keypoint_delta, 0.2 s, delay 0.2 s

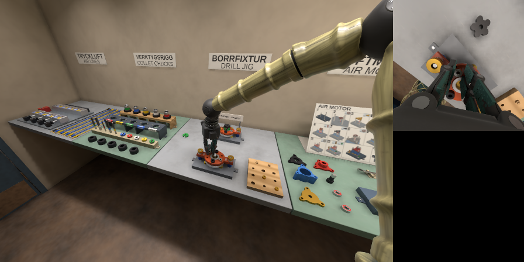R 71 451 566, 1 100 -1, 99 0 17, 21. Base. Head -2 31. Camera 536, 0 51 86, 100 0 0

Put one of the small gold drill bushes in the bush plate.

R551469473500500503501500497 E501500
